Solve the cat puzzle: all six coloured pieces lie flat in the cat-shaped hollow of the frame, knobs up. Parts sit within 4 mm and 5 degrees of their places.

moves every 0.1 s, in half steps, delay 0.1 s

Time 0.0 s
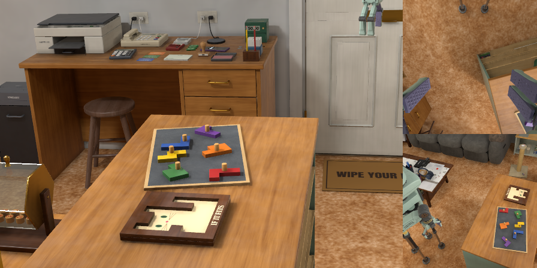C521 R630619766500600500451500413120e702601799

hold
B501501500
B502504502
B504508504
B506513505
B509517506
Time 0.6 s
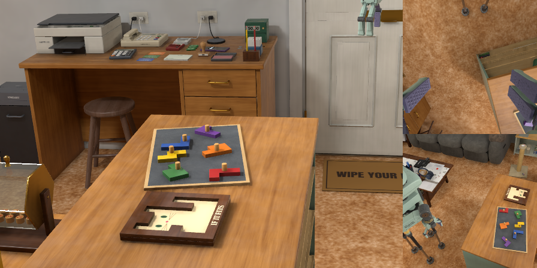C521 R628619764499600500451500413120e700601797

B511520508
B513524510
B514527511
B516531513
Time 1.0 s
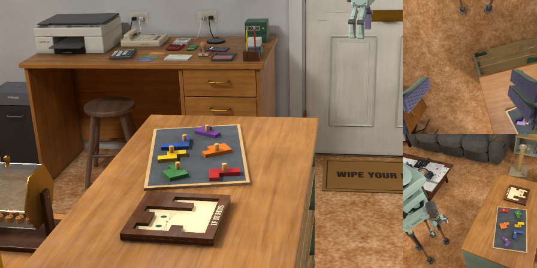C521 R618619756500600500453500412120e689601791

B517533514
B518536515
B519538515
B521540516
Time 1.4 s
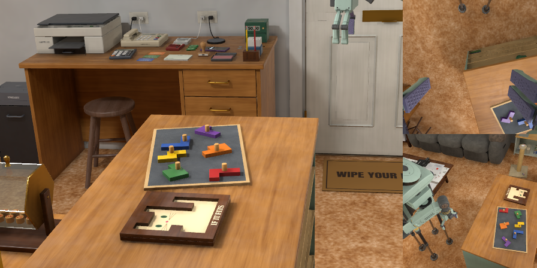C521 R602619742500600500457500410120e671601780

B522542517
B522543518
B522544519
B522544518
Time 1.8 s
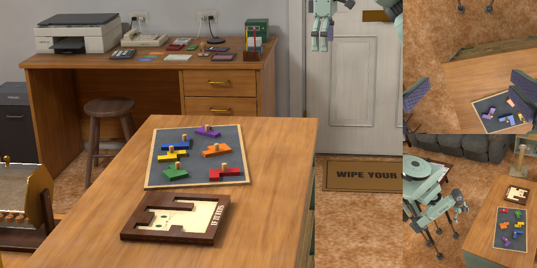C521 R582619723500600500462500408120e650601764

B522544518
B523545518
B522543518
B522542517
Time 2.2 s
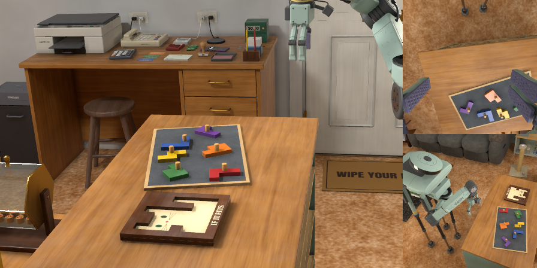C521 R563619702500600500467500406120e628601747

B521540517
B520539516
B519537515
B518535514
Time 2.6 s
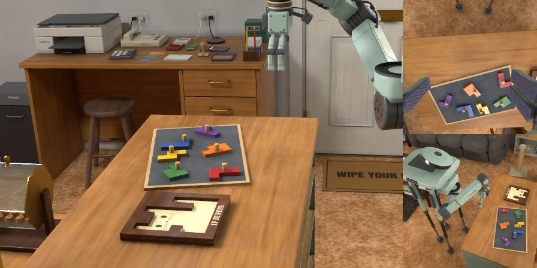C521 R546619681500600500472500404120e609601730

B516531513
B514527511
B513524510
B511521509
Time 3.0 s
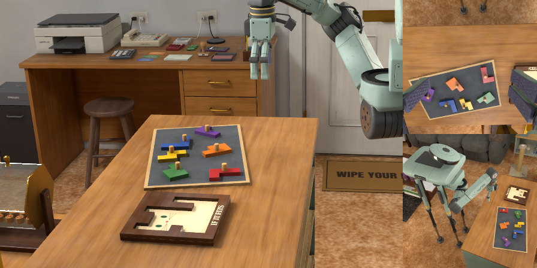C521 R534619665500600500476500403120e595601716

B509518507
B507513505
B505509504
B503505502
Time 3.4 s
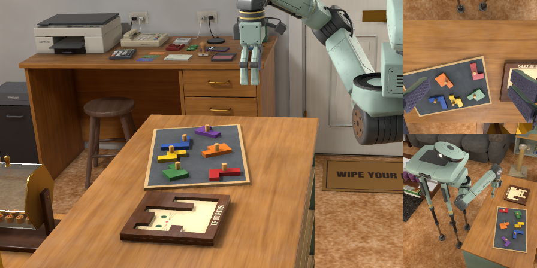C521 R527619655500600500478500402120e587601708

hold
hold
hold
hold
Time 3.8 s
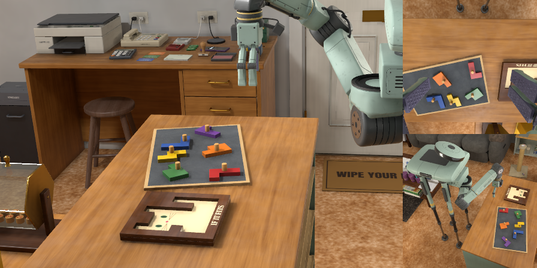C521 R526619654500600500478500402120e585601706

hold
R494506508500502500460
R487514518500502500460
R475528531500504500460
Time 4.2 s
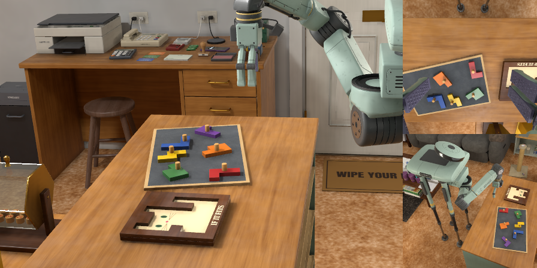C521 R525620655500600500477500403119e585601707

R463540545500508500460e510510507
R455548556500510500460e519500504
R449552564500510500460e508510506
R447556568500510500460
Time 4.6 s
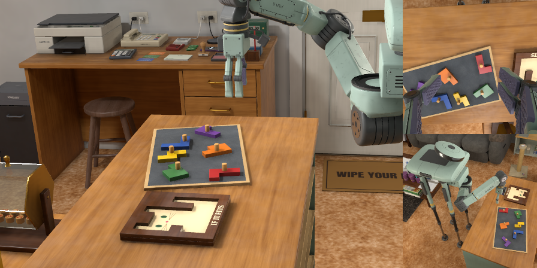C521 R516629666500600500472500404088e587604708

R446558569500512503460
R447556568500512503460
R447556568502510501500
R445558567502510501500
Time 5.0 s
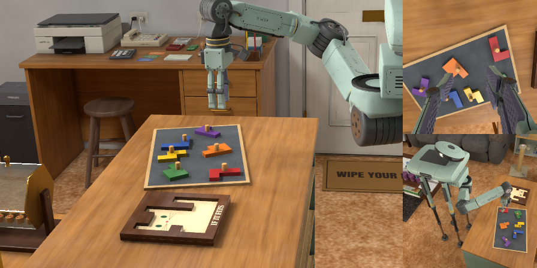C521 R505641681501600499464499407051e584611711

R444558568502512501500
R445556567502512501500
R444556568502510501500
R446558569502510501500
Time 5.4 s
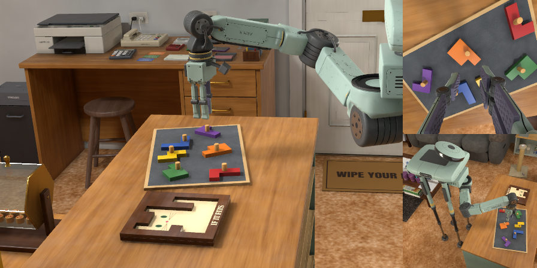C521 R493654695501600499456500410034e578617712

R447556568502512504500
R453550560502510504500
R458542551502508501500
R469532537502506501500
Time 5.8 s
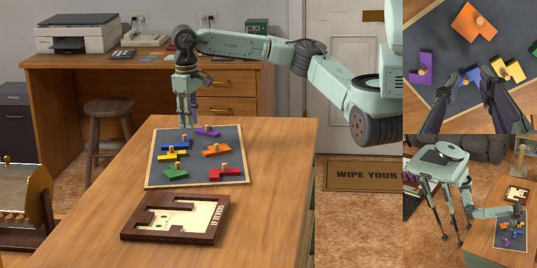C521 R482665709500600499449500414034e571623711

R479520522502504501500
R490508510
hold
hold
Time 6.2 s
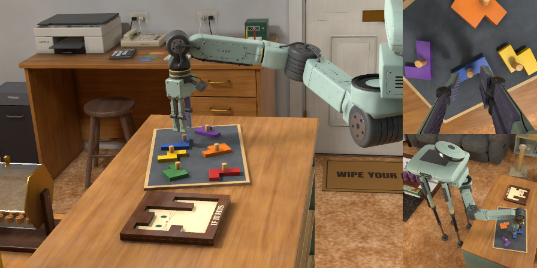C521 R478669713501600500447500415034e566626710

R499510502
R499522502
R499530502
R499530502502500501466
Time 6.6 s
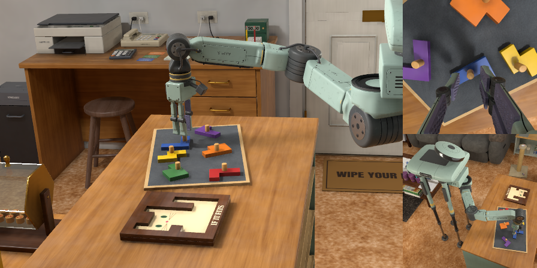C521 R478672713500600500447500415034e567627710

R498526499
R498520499
R500510500
hold
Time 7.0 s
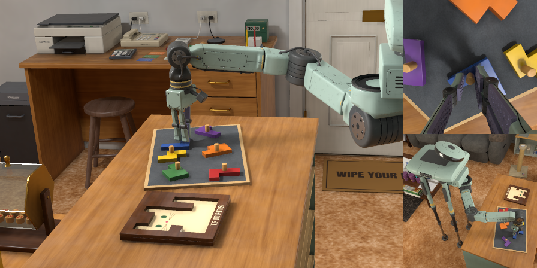C521 R478677713500600501447500415015e567630711

R500500500
hold
R500498500
R500486500
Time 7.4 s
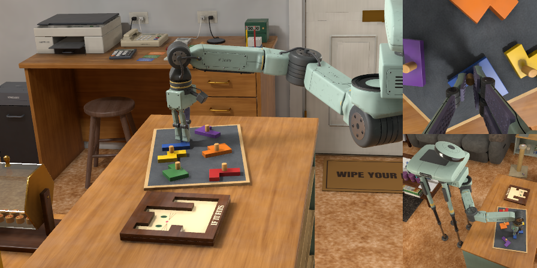C521 R478677713500600501447500415012e567630711

R501470498
R502448487
R504434471498502499500
R507440441500504500500
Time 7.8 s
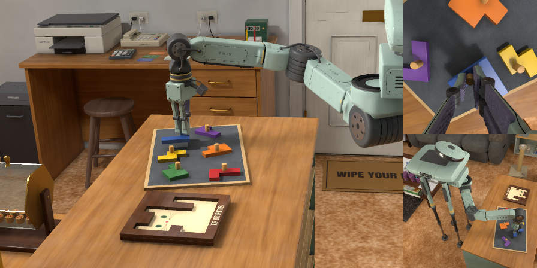C521 R478669711500600500447500415011e567627710

R513462416500506500500
R516480398500508500500
R516494391498508499500
R516500388498508499500
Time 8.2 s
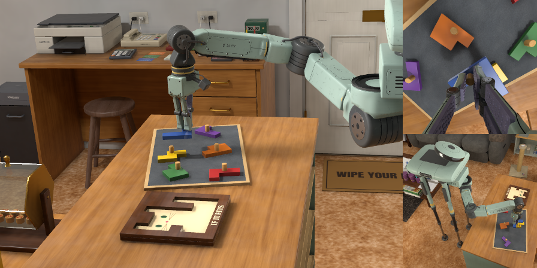C521 R481662693499600501443501418011e568621709

R515502390498508499500
R516502391498506499500
R516500391498506499500
R516500391497508500500
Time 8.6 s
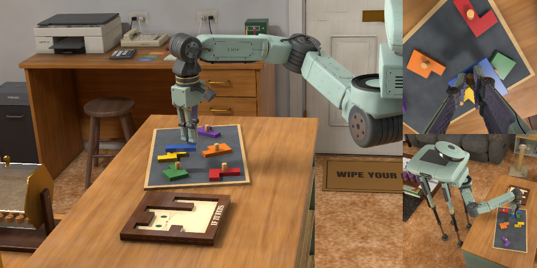C521 R485662669500600501439501421011e565619708

R516500388497508500500
R516500388498508499500e463478473
R515500390498508499500e459476468
R516500388498506499500
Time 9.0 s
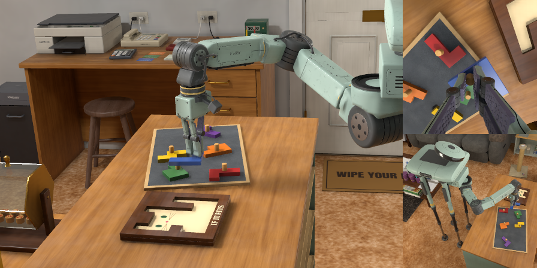C521 R488662645500600501434501425011e558615703

R516502391497506500500
R516502391499508502500
R517504394500508500500
R514510402498506499500e445504453
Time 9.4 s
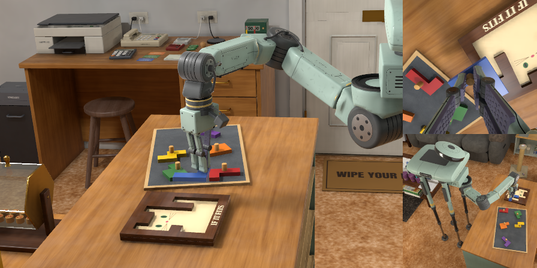C521 R492662621500600501430500429011e548611694

R511516412497506500500e443526459
R508520444e463522473
R504520473e482512487
R501514491
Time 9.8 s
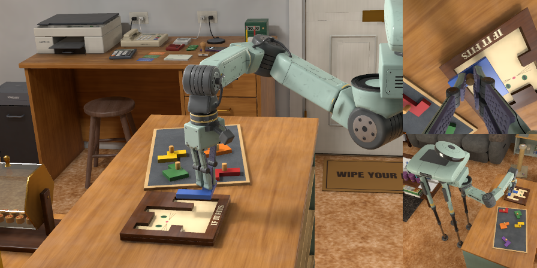C521 R495666605500600500428500431011e537613685

R500506497500500500500
R500500500
hold
hold
hold
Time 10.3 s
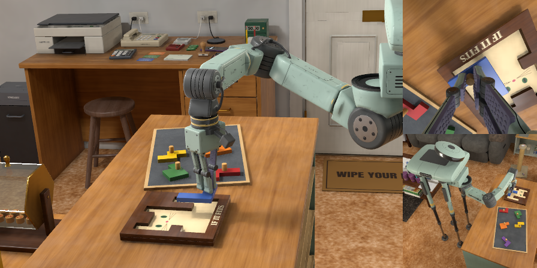C521 R495667605500600500427500431011e536614684

R501510498500502500500
R501520498
R501526498500502500500
R501526498
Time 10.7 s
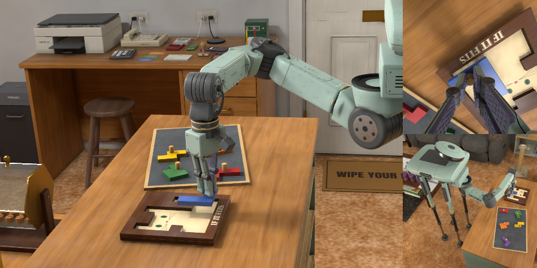C521 R495670604500600500427500432011e536614685

R501524498
R500520500
R499518502
R499514502
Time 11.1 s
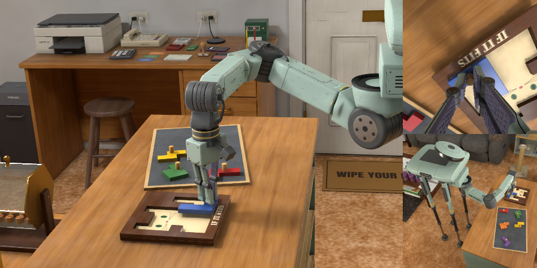C521 R495675604500600500427500432011e535617685

R500508500
hold
hold
hold
R500500500500502500510
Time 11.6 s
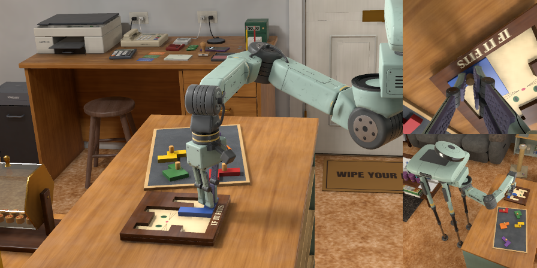C521 R495677604500600500426500432011e535618685

hold
hold
hold
hold
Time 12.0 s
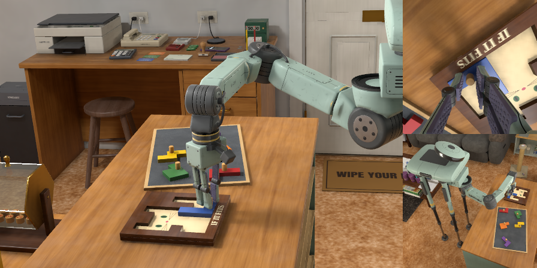C521 R495677604500600500426500433022e535618685

hold
R500492500
R500480500
R502464511500496500500
R507448532500492500500
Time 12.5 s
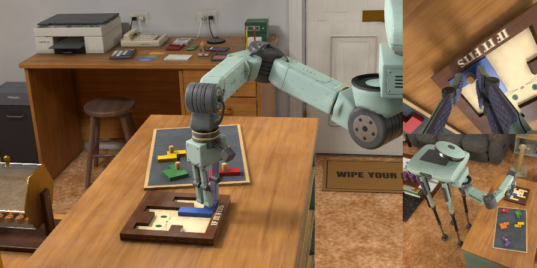C521 R495675604500600500426500433022e535617685

R513448558500486500512
R518466584500478500500
R523486602501474498500
R525498609501472498500
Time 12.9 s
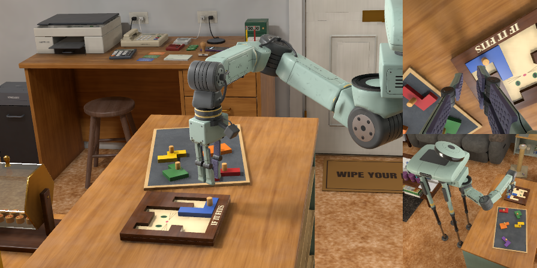C521 R497665616499600500434499425026e544615693

R524502608501472498500
R524502608501472498500e586512552
R521506601501474498500e587496540
R521512591501478498500e574508533
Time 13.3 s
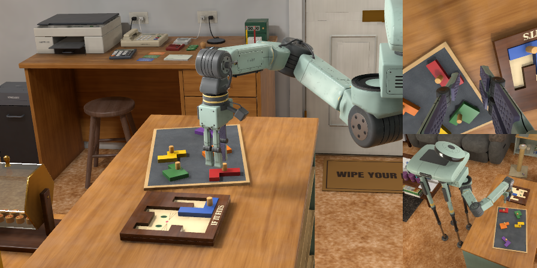C521 R502665640500600500451500413034e562620706

R514518569500484500500e553522526
R508522540500490500500
R504518518
hold
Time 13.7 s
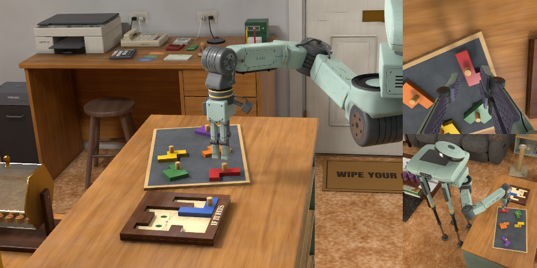C521 R506668655500600499462499407034e574624712

hold
hold
R498512499
R498524499
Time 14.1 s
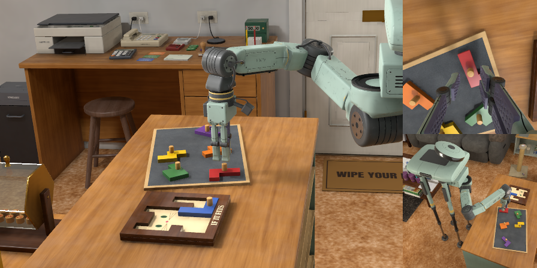C521 R506669656500600500463500407034e574624713

R498530499
R500532500500500500466
R500526500
R500518500
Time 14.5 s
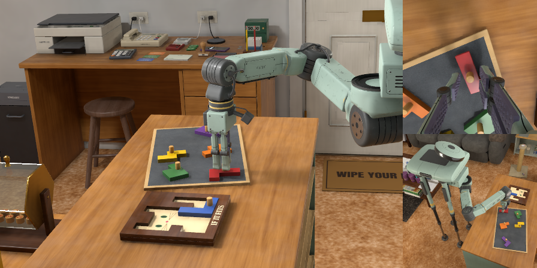C521 R506676656500600500463500407030e574627713

R500510500
hold
hold
R500486500
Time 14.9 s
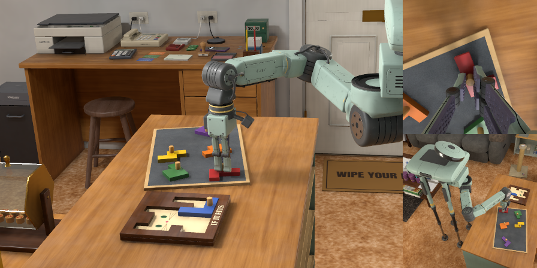C521 R506678656500600500463500407012e574628713

R501470498
R499446492500506500500
R493432478500516500500
R487442449501534498500
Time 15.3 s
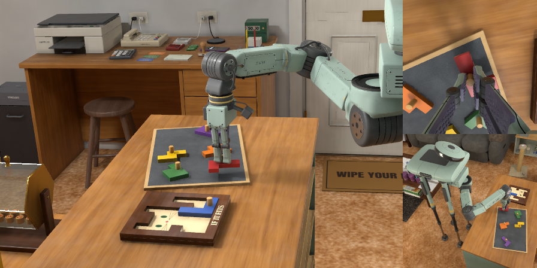C521 R505669654500600500459500409011e574625713

R483464421501554498500
R480484407502564501500
R480494404500568503500
R479500406499568502500e432480454
